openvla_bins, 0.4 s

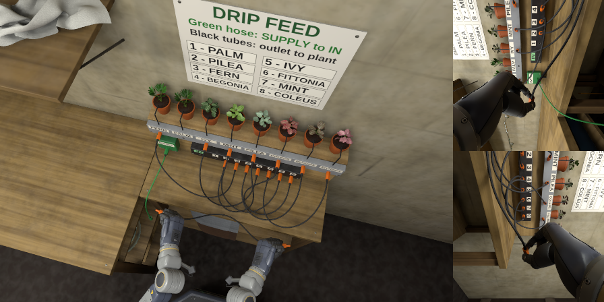R 185 327 1077, 79 -3 61, -10 -99 8, 1, tips 13 35 124, 16 57 126, 7 45 63, -10 43 56, -22 41 51. L -215 222 1088, -57 -36 74, -55 84 -2, 1, tips 15 -36 124, 16 -59 126, 7 -45 63, -10 -43 56, -22 -42 50. Base. Camera 1985, 1 -38 -93

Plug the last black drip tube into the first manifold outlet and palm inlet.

84 109 109 111 112 74 0 128 128 128 128 128 128 128 128 128 128 128 128 128 128 128 124 114 94 115 137 183 0 128 128 128 128 128 128 128 128 128 128 128 128 128 128 128 128 128 128
